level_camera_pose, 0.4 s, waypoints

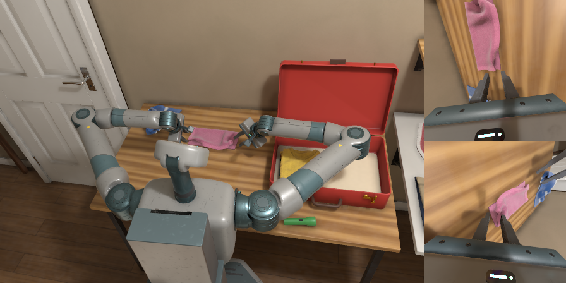R -12 1217 1169, -45 76 46, -52 -65 55, 31. L -268 1203 1211, 11 86 49, -20 50 -84, 34. Base. Camera 2050, -8 72 69, 99 11 0
R497804542455576546448435555031 L433801553511586549480550416034 B500500500

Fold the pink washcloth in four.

R494812548438570537440428535031
